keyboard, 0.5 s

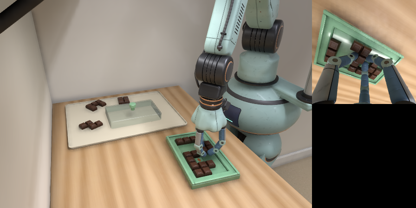R 154 448 544, 3 100 -1, 27 -2 -96, 18, tips 0 -25 148, 10 9 147, -10 9 148. Base. Camera 484, 1 48 88, 100 -2 0

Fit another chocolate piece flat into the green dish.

> f2 z10 thumb 0 -22 6 index 6 10 2 middle -7 11 3
